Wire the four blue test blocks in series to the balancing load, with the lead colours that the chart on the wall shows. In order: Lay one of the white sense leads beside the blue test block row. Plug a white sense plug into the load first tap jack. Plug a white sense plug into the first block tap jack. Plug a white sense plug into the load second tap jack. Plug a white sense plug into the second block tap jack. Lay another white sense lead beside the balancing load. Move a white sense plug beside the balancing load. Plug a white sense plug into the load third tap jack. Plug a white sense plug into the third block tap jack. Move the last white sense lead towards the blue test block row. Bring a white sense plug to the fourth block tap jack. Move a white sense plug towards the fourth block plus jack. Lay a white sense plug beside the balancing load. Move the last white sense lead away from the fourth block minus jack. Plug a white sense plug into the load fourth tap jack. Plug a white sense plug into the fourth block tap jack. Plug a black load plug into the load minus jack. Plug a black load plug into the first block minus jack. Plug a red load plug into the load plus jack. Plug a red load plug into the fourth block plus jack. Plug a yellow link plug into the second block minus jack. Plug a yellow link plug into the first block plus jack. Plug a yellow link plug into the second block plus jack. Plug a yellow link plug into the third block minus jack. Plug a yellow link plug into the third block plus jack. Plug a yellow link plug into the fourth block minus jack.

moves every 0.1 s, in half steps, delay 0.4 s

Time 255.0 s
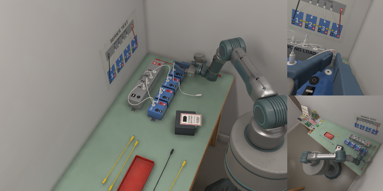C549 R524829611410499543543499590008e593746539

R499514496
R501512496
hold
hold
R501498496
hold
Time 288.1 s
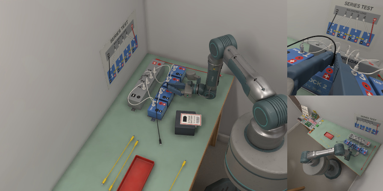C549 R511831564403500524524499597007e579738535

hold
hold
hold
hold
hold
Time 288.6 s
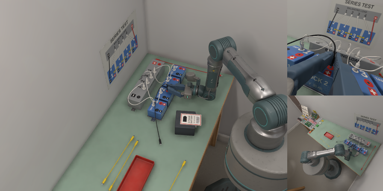C549 R511834564403499524524499597007e579741535

hold
R501502496
R501506496
hold
hold
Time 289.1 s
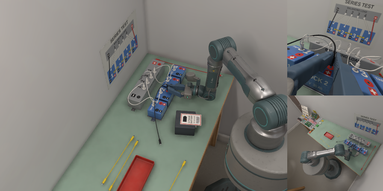C549 R511834564403499524524499597007e579741535

hold
R501500496
R501498496500500498511
hold
R501496496
hold
R499496496499500498500
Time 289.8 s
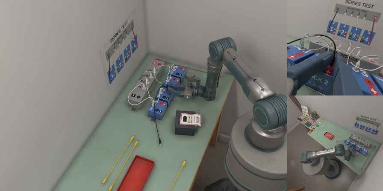C549 R511834564403499524524499597007e579742535

R494496499495500478500
R489496502489500458500
R487496501488500448500
R492500500487500443500
R498500500487500443500
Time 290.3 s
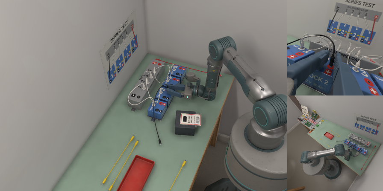C549 R511835564403502524524499597018e579741535

R500500498488500448500
R503500495492500465500
R501498496497500485482
hold
hold
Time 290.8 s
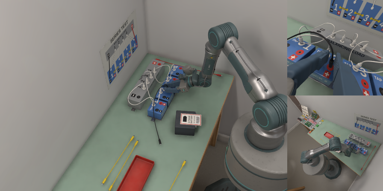C549 R508835565414547521524499597018e575716528

R501496496500500500500
hold
hold
hold
R496464493
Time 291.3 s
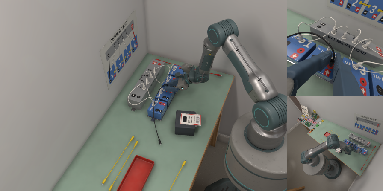C549 R509835565420557520524499597010e574709524

R486432490
R459408482500502502500
R430410475500504502500
R397428467501504502500
R378452461501504502500
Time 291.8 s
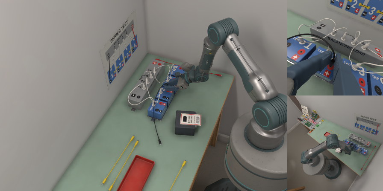C549 R508831565420557520524499597010e574707523

R369482456501506504500
R374502458501506504500
R400528464501504502500
R428546473501504502500
R462554485
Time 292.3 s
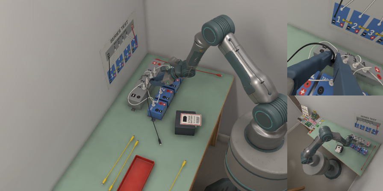C549 R485814557420556523527499596010e564694509

R485548494
R499528498
hold
hold
hold
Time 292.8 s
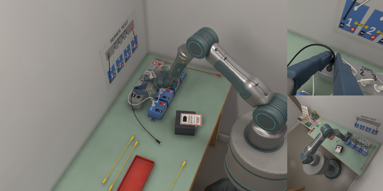C549 R464824551420554526531499595010e549704503

hold
hold
R502498500
hold
hold
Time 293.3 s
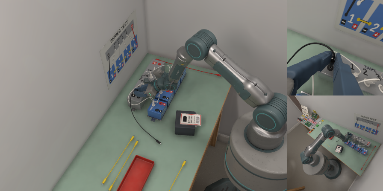C549 R464826550420554526531499595010e547707503

R502496499
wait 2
R502504499
R502510499
R502514500
R502514500
hold
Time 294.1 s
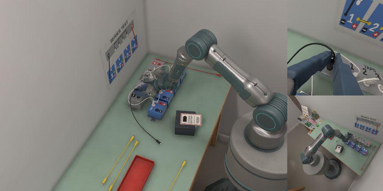C549 R464826551420554526531499595010e548707504

R503502497
hold
hold
R503508497
R503518497
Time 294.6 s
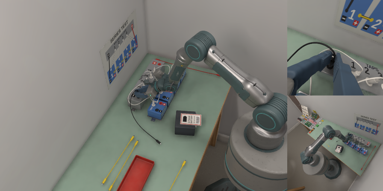C549 R464829551420554526531499595010e547710505

R503520497
R502522499
R500522498
R502520499
hold
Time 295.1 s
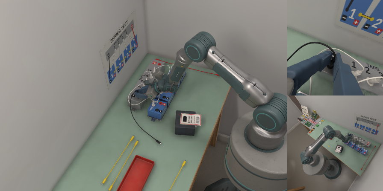C549 R464830551419553526531499595010e547711505

hold
hold
hold
R504512499
R504506499
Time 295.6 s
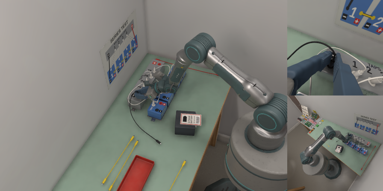C549 R464832551419553526531500595010e546713506

R504500499
R504496499
R504494499
hold
hold
R502496499
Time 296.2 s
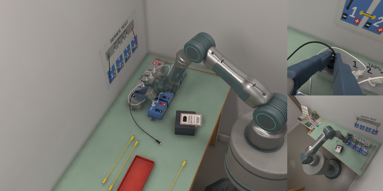C549 R464832551420553526531500595010e546712505

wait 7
R502496499500500500512
hold
hold
R503498497
hold
hold
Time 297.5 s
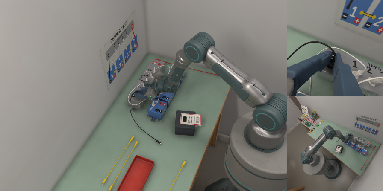C549 R464832551420554526531500595012e546712505

R504494499
R513488499
R526480496
R537470490
R544460486
R548454481
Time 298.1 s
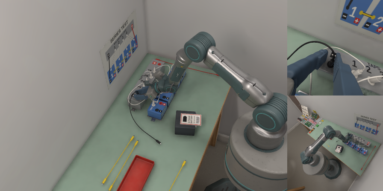C549 R465831551420554526531499595022e546711505

R546452470497500495504
R540454444489502487500
R531460413483506475500
R523476384476512461500
R518490373474516453500
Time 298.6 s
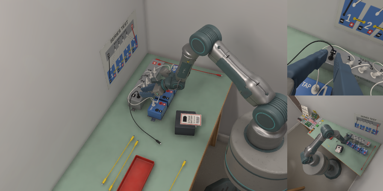C549 R475823548420554526531499595022e552702505

R515498378477518451500
R515500386480518454500
R517504387484520453500
R518512381491522451500
R520530373496526446500
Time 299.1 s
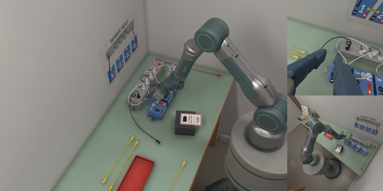C549 R482816523441578521541506591026e554682487

R523552376504528441500
R523572394508530442500
R522590423511530447500
R523594454508524459500
R524588479504514474500
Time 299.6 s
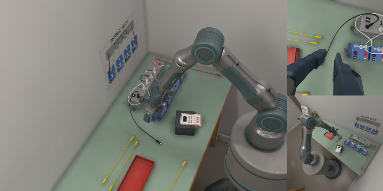C549 R486820494484596522559492580026e547677466

R522572495501506488500
R518556502499502496500
R511534505
R507514504
hold
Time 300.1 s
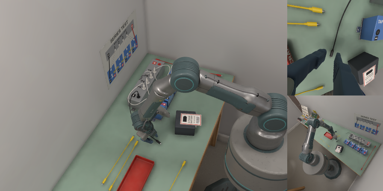C549 R491843480524593527566463566026e526701454

hold
hold
hold
hold
R501498502
hold
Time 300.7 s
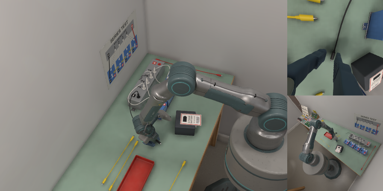C549 R493850480525593527566463566026e523708455

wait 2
R506508508500498500492
R511520515
R511526515
R508524508500500500493
R507524504
R507524504
R505516503
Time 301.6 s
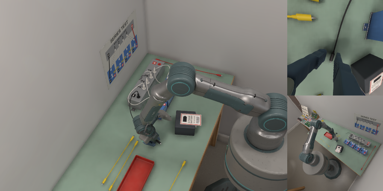C549 R493852482525593527565463566020e523709456

R507512506500500500496
hold
R507512506502500499497
hold
R507512504500500500500
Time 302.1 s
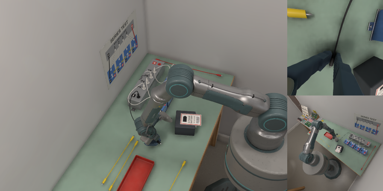C549 R494857483525593527565464567012e522713457

hold
hold
R508482508
R510452517499500504500
R511422533494494515500
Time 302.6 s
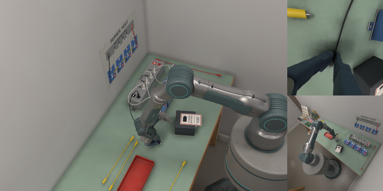C549 R494857483525593527565463566007e521714457

R513412548490488526500
R514424561484478539500
R513444567482470549500
R512460569485468556500
R510466568489470557500
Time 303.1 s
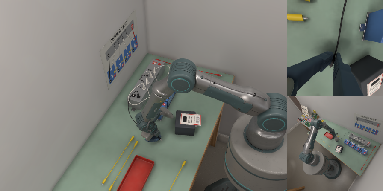C549 R495849487521594526565467568007e526704460

R510470568497474557500
R510472572503478556500
R512474579509484558500
R512474579512486560500
R512472579515488565500
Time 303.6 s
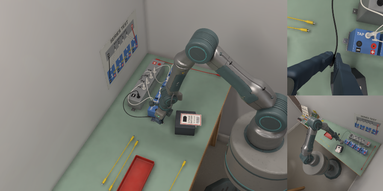C549 R498835503475596512552503585007e545685478

R514472577519490566500
R514470577523492569500
R514470577527494570500
R518470578533496569500
R520472579538498565500
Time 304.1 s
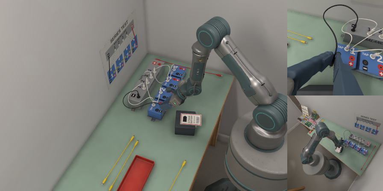C549 R501829523429569511531518593007e559691503

R513496567532500549500
R501528549522500530500
R490544526511500515500
R487544511
R489528502
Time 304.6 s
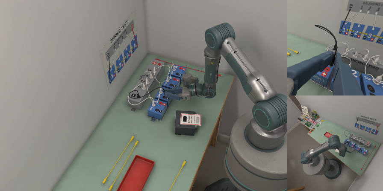C549 R506821544402515516517507598007e572718527

hold
hold
hold
hold
R499498496
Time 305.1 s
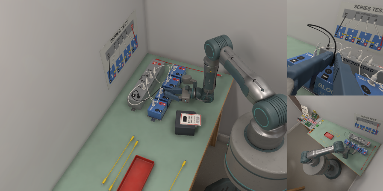C549 R505830552401499516517499599007e573737532

R497498493
hold
hold
hold
R501504496
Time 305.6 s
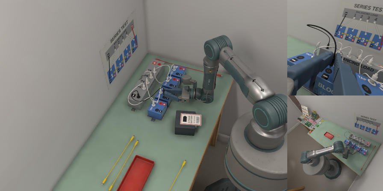C549 R505830552401499517517500599007e573737532

R501512496
R501514496
R500512498502500500500
R500506498
hold
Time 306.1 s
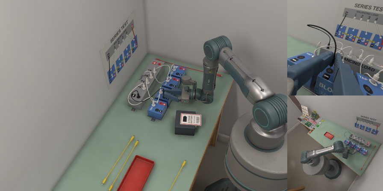C549 R504831551401500517517500599007e572737532

hold
hold
hold
hold
R501502496
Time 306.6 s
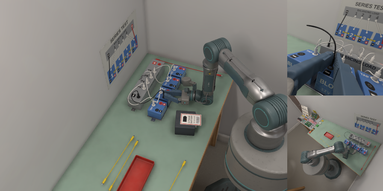C549 R504834552401499517517499599007e572741532

R501506496
hold
hold
hold
R501498496
R501496496500500500511
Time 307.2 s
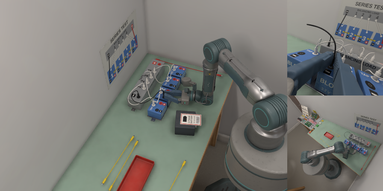C549 R504834552401499517517499599007e572741532

hold
R501494496
hold
R499496498499500496500
R494498499495500478500
R489498502492500457500
R489496502490498446500
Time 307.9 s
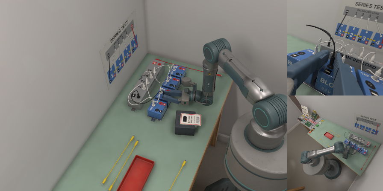C549 R505834552401499517517499599018e572741532

R492498500491500442500
R498502500491500442500
R501502496492500447500
R503500497494500464500
R501498496497500485482
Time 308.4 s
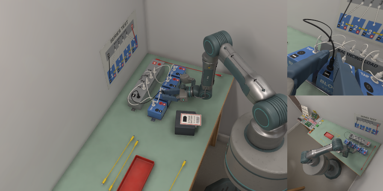C549 R503834552404524516517500599018e571726529

R501498496
hold
hold
hold
R501496496500500500500
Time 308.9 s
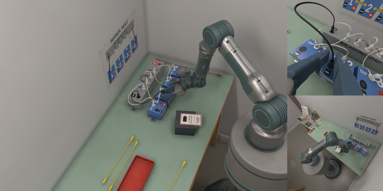C549 R502835552419557514517499599018e568708520

hold
hold
hold
R498468491
R494440482
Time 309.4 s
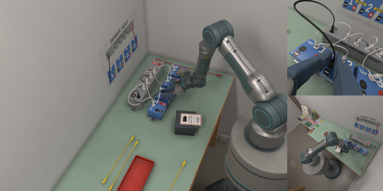C549 R502835552419557515517499599010e568707520

R483418459
R472426436500500502500
R459452414
R453486403501498504500
R462524419
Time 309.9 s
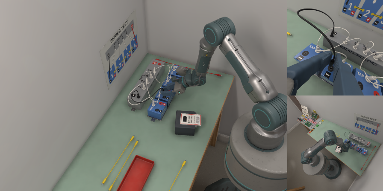C549 R502828550419557515517499599010e568702518

R476550445
R490556473500500502500
R496546489
R501524496
hold
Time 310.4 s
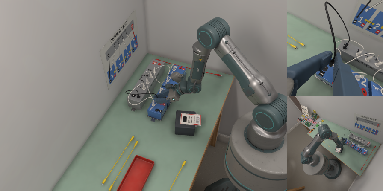C549 R492823530418555514517499599010e559694505

hold
hold
hold
hold
hold
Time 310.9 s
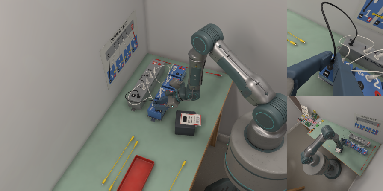C549 R491831528417555514517499599010e554703507

hold
hold
hold
R502504500
R502510500
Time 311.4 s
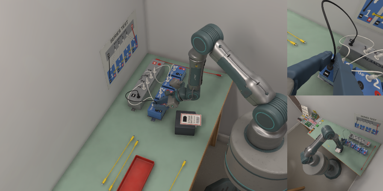C549 R491831528418555514517499599010e554703507

R502514500
R502512499
R502506499
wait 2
R500508498
R500516498
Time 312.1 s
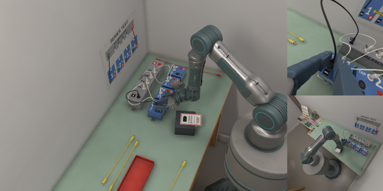C549 R491834528417555514517499599010e553706508

R500518498
R500516498
R502514499
R502516499
hold
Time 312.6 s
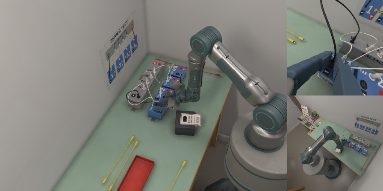C549 R491836528417554514517500599010e553707509

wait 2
R502510499
R502504499
R502500499
R502496499
R502494499
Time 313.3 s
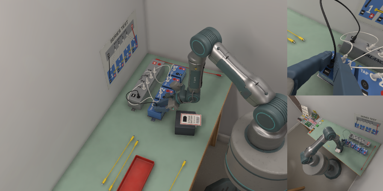C549 R491836528417554514517500599010e553709510

hold
hold
R502494499500500500512
R502496499
hold
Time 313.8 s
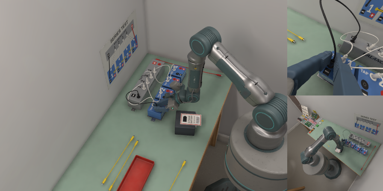C549 R491837528418555514517500599010e553708509

hold
hold
hold
R506494499
R516486500
R531474499
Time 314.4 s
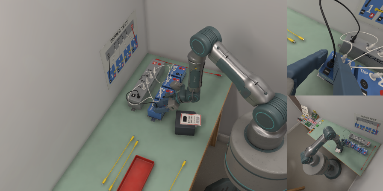C549 R491836528418555514517500599022e553707509

R543466494
R552464498
R558466508
R569470529505490497478
R585478549512474493500
R590488561519458488500
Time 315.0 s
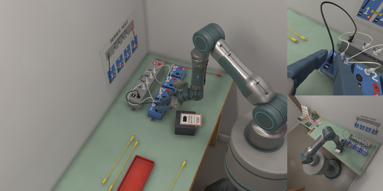C549 R496832528418555514517499599022e557703510

R585496557525444483500
R576500553530436478500
R570502550533432475500
R571504548533430475500
R571506548533430475500
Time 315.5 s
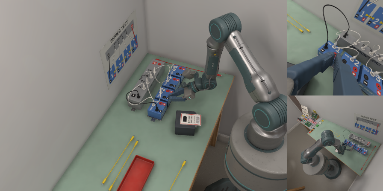C549 R516826537419558505500491600000e576696518

R572508550532430477500
R570508552532430477500
R572508552533430475500
R571508554535428475500
R570508554535428475500
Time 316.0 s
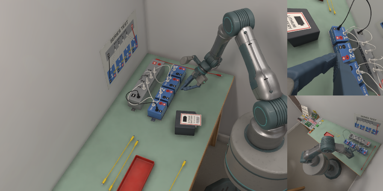C549 R535827551437575480442472576000e589695522

R569510555533430475500
R569510557533430475500
R569510557533428475500
R569510557533428475500
R569510557533428475500
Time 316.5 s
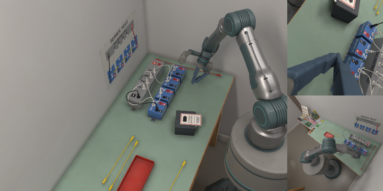C549 R553830566470592476405474517000e590697524

R568512559534430477500
R566514561534430477500
R569518564532432477500
R575524573530434476500
R576532571525446481500
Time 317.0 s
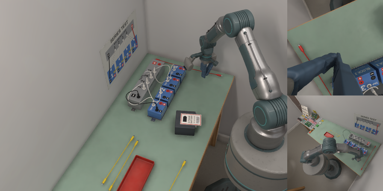C549 R572833583501600496412499452000e589698524

R567536563517466490500
R551540547508486494500
R532542530503496497500
R515532514
R504514501
